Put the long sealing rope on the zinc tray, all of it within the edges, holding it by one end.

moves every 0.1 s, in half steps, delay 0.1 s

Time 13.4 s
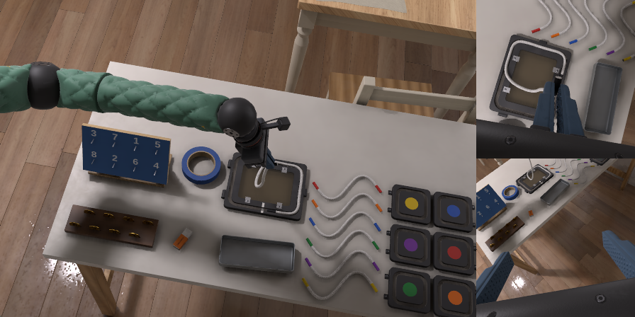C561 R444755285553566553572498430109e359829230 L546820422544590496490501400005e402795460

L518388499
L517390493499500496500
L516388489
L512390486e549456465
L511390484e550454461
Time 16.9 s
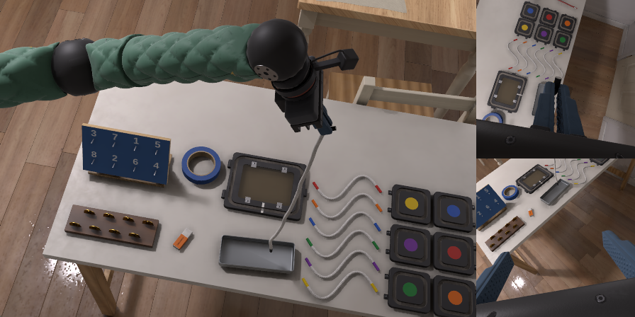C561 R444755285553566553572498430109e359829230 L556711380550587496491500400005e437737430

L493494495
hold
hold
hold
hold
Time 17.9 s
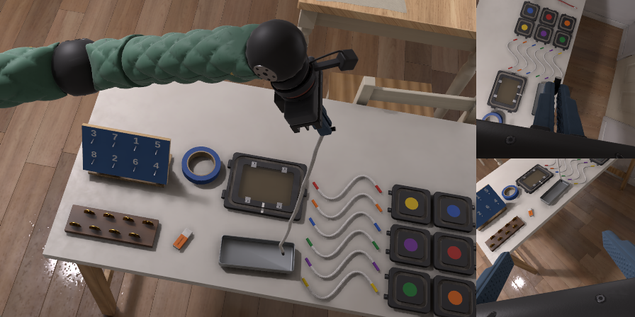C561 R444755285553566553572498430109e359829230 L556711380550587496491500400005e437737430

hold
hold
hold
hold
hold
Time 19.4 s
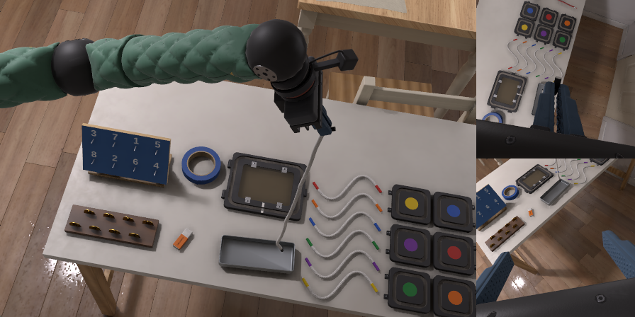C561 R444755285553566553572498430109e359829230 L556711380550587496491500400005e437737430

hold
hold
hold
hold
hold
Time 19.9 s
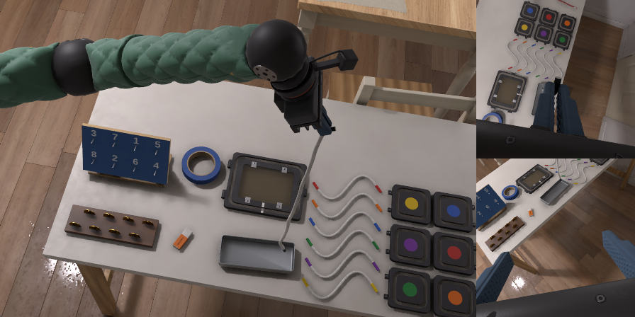C561 R444755285553566553572498430109e359829230 L556711380550587496491500400005e437737430

hold
hold
hold
hold
hold
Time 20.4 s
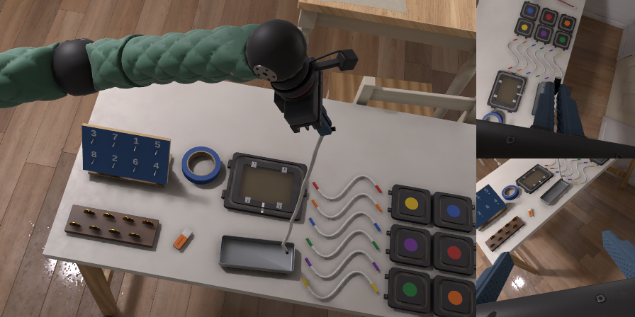C561 R444755285553566553572498430109e359829230 L556711380550587496491500400005e437737430

hold
hold
hold
hold
hold
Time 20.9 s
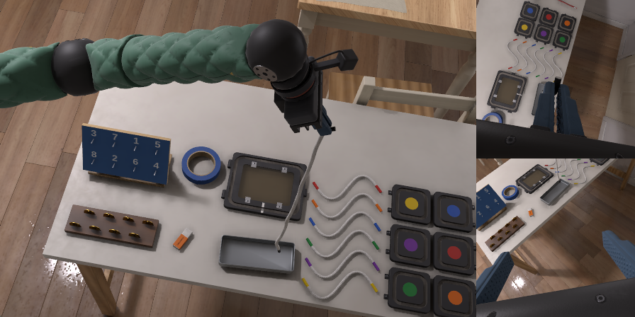C561 R444755285553566553572498430109e359829230 L556711380550587496491500400005e437737430

hold
hold
hold
hold
hold
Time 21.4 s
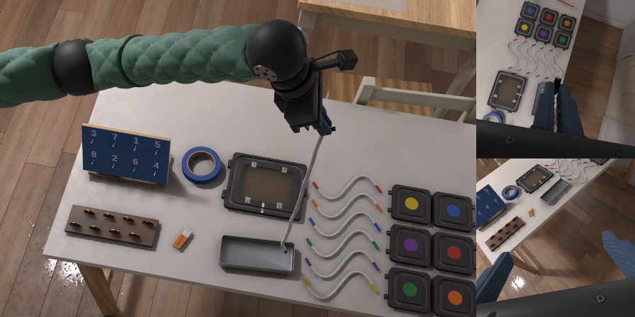C561 R444755285553566553572498430109e359829230 L556711380550587496491500400005e437737430

hold
hold
L486532502
L472566505e492558512
L453584510500500502500
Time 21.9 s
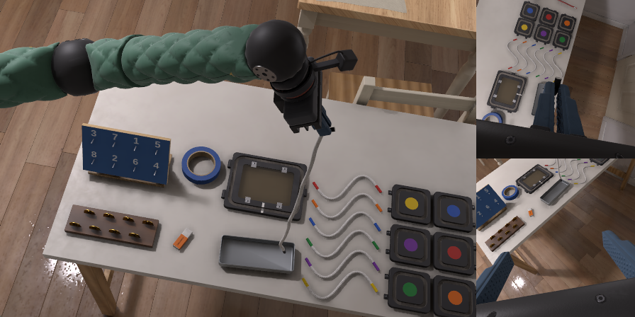C561 R444755285553566553572498430109e360829230 L555712380550586496491500400005e436738431

L435574514
L422558518500500502500
L417544523
L416532527
L422528528e459514568
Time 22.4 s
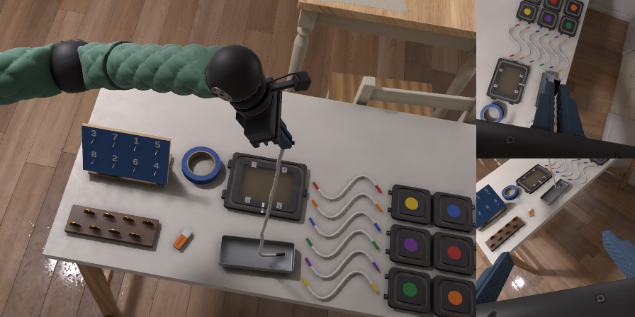C561 R444755285553566553572498430109e359829230 L540731385549587496491500400005e427756446

L432530527e461504566
L439534523501500504500e466514549
L449546509
L460552495
L476560480
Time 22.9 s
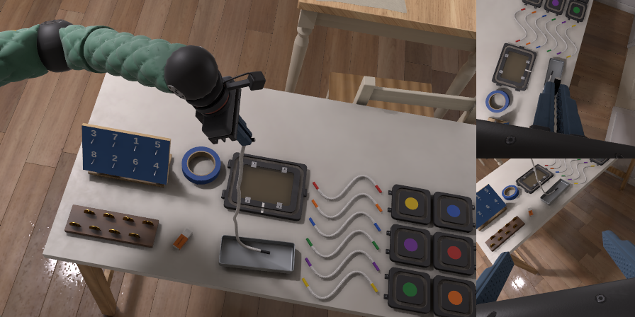C561 R443755285554566553572498430109e359829230 L523741391548587496491501400005e416761463

L489562472498500502500
L510554468
L529548468500500502500
L550544471
L563540478
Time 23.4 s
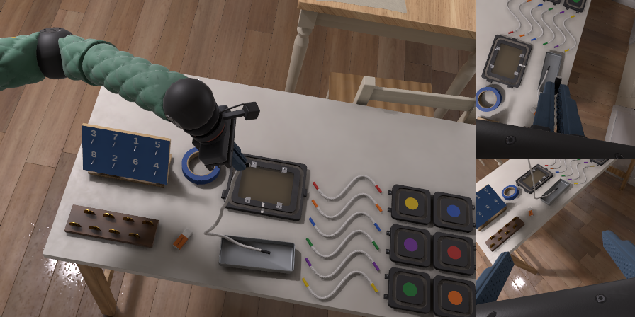C561 R444755285553566553572498430109e359829230 L524757385547588496492500400005e415768461

L579538486500500500500
L584538493
L588538503500500500500
L587534509
L581534512
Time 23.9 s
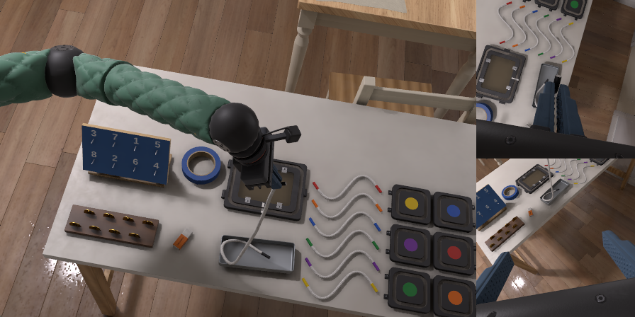C561 R444755285553566553572498430109e359829230 L544768382546589496491500400005e422768450

L575536513e533496435
L566540515500500500500e529498436
L555548512
L540550509
L525556504
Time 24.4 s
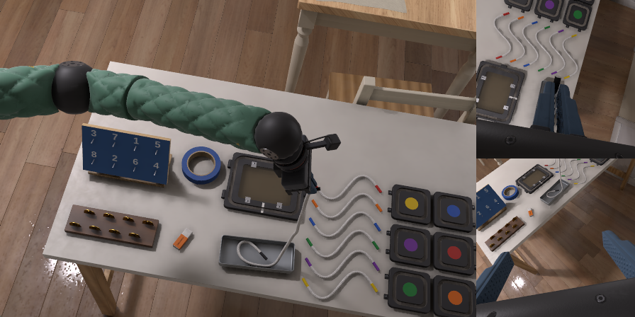C561 R444755285554566553572498430109e359829230 L564780385545589496491500400005e428767438

L510556498502500500500
L499558492
L487554484500500500500
L476552482
L466554482
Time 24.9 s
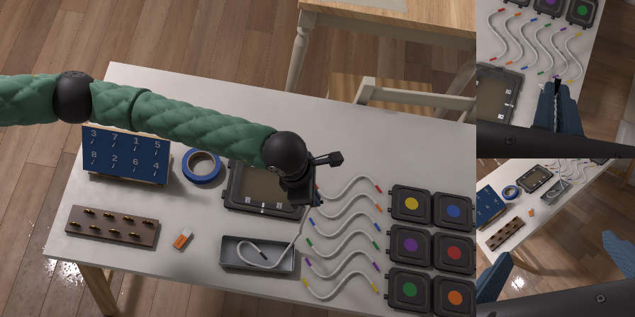C561 R444755285553566553572498430109e359829230 L567795385544590496491500400005e427772435

L456558483500500502500
L445554490
L435550498e471544519
L426542507e465544529
L421538512
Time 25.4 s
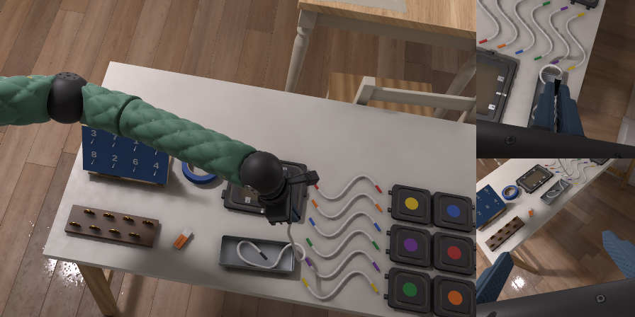C561 R444755285553566553572498430109e359829230 L555810382544590496491500400005e420782442

L418536517500500502500
L420534516
L422534516
L425536513
L436536507
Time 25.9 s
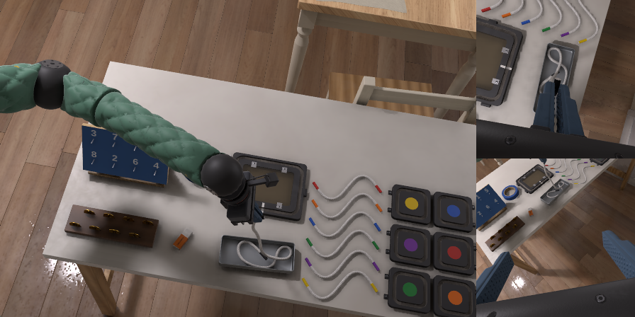C561 R443755285553566553572498430109e359829230 L535820386543590497491500400005e407790457

L445538502500500502500
L457546496
L470548493500500502500
L486550488
L501548486500500502500
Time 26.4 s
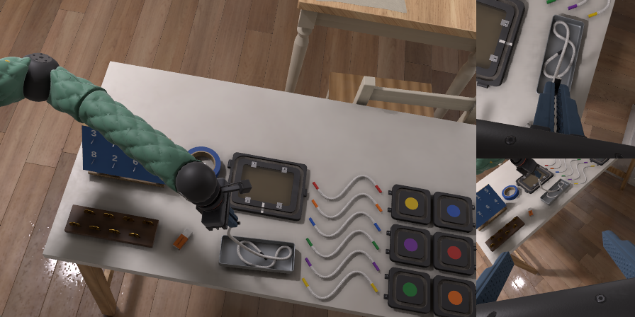C561 R444755285553566553572498430109e359829230 L523832387542591497491500400005e398794464

L514552485
L524556486
L534554488500500502500
L540552487
L551550489
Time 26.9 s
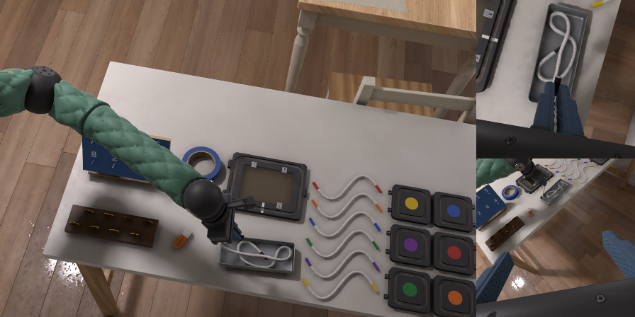C561 R444755285553566553572498430109e359829230 L526845384541591497491500400005e400799457

L555552490500500500500
L564552493
L568554494500500500500
L573550497
L567542500
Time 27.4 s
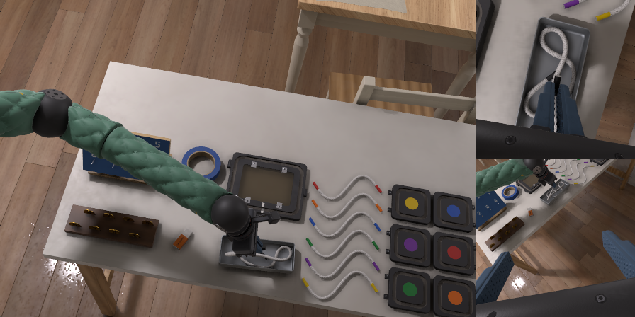C561 R444755285554566553572498430109e359829230 L543862381539592496491500400005e408801441

L553528501
L535514500
L516500501
hold
hold
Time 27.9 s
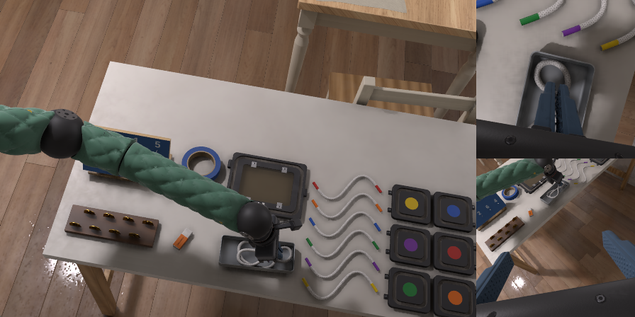C561 R444755285553566553572498430109e359829230 L556870381539592496491500400004e416799428

hold
L496496499500500500518
hold
hold
L498494498
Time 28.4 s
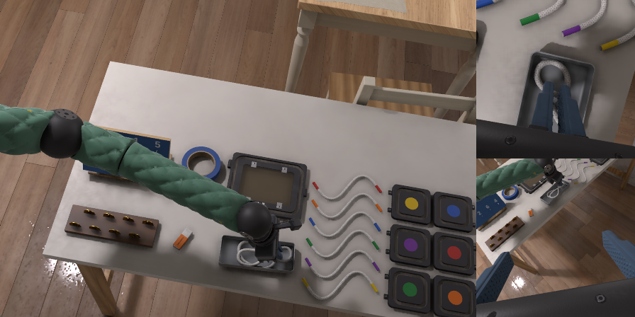C561 R444755285553566553572498430109e359829230 L556870381539592497491500400018e416799428

hold
L496486499
L492478499
L488462500
L486448499500500500506
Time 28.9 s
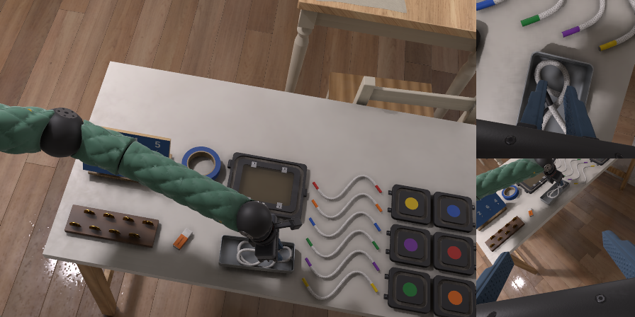C561 R444755285553566553572498430109e359829230 L556868382540592497491500400022e416799429

L477430498
L467420500500500500518
L457416500
L451412501500500500511
L449418499
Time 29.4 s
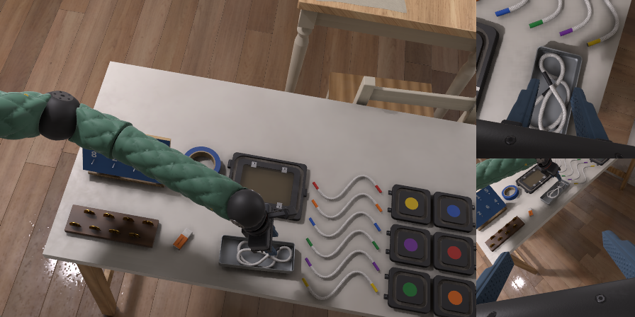C561 R444755285553566553572498430109e359829230 L550853382540592497491500400040e413796440

L449422499500500502507
L455432498
L463442498
L473456499
L482472499
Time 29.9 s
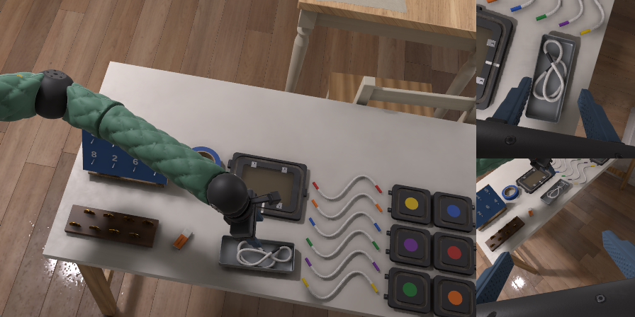C561 R444755285553566553572498430109e359829230 L539834382540592497491501400058e409792452

L487482498
L493492497500500500503
hold
hold
hold
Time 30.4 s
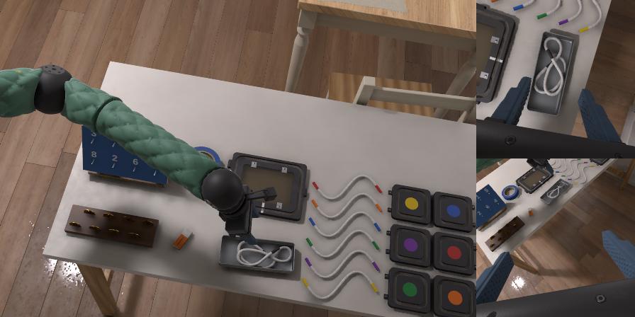C561 R444755285553566553572498430109e359829230 L536829382539592497491500400059e408791454

hold
hold
hold
hold
hold
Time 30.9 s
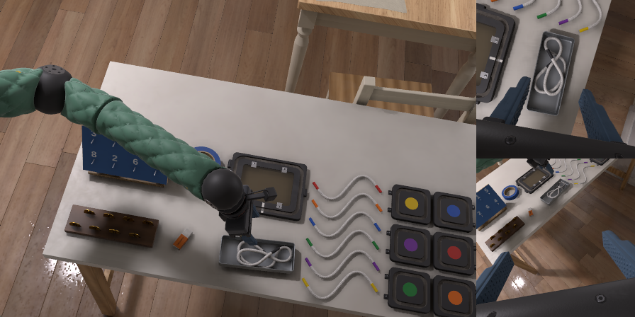C561 R444755285553566553572498430109e359829230 L536830382539592497491500400061e408791454

hold
hold
hold
hold
hold
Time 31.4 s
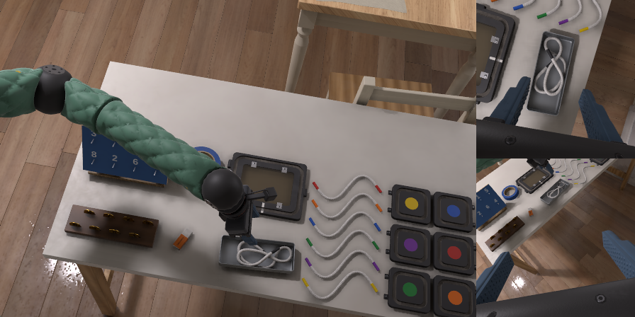C561 R444755285553566553572498430109e359829230 L536830382539592497491500400061e408791454

done
